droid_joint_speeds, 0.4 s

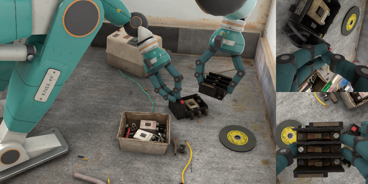R joints 73 41 -39 68 50 -96 -79, 498 -269 134, -38 -15 -91, -37 93 0, 61, tips 0 -44 145, 12 34 146, -12 35 146. L joints 67 6 -50 52 -121 27 -45, 431 -187 71, 8 -71 -70, 31 -65 70, 0, tips 0 8 144, 12 0 144, -12 -2 146. Torso joints 15. Camera -85 -719 651, 46 64 -61, 81 -59 0

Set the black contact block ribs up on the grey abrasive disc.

[-0.01, 0.12, -0.21, -0.06, -0.12, 0.18, -0.64, 0.63, 0.000, 0.000, 0.000, 0.000, 0.000, 0.000, 0.000, 0.000, 0.000, 0.00, 0.00, 0.00, 0.00, 0.00, 0.00, 0.00, 1.00, 0.000, 0.000, 0.000, 0.000, 0.000, 0.000, 0.000, 0.000, 0.000, 0.000]
